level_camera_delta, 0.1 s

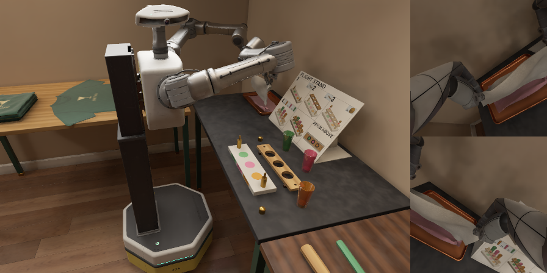R 353 489 1321, 0 100 0, 97 -1 24, 0, tips 18 48 132, 17 61 137, 7 49 68, -11 46 60. L 304 488 1518, 0 100 0, -97 0 -24, 0, tips 18 -44 132, 18 -60 134, 7 -49 68, -12 -47 60. Base. Camera 670, 0 54 84, 100 0 0

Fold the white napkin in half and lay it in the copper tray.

R509530500500500500500t505536478i511449468m500499500r500500500 L508531500t505462479i508537477m500500500r500501500 B500500500
